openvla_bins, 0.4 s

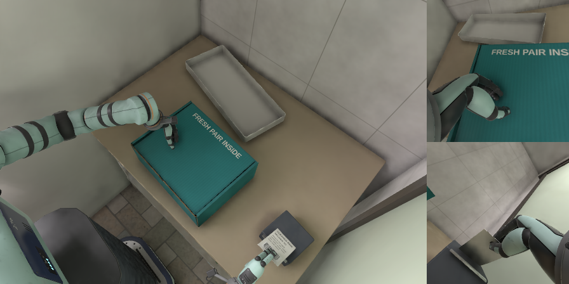R 155 308 809, 68 -25 69, 38 -69 -62, 0, tips 12 34 103, 17 42 105, 4 43 104. L -131 2 963, 24 84 50, -9 53 -84, 25, tips 13 -21 105, 18 -58 105, 4 -58 105. Base. Camera 990, 1 -49 -87

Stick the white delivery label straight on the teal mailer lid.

125 117 103 128 128 128 0 128 128 128 128 128 128 128 128 128 128 128 128 128 128 128 95 128 128 128 128 128 128 128 128 128 128 128 128
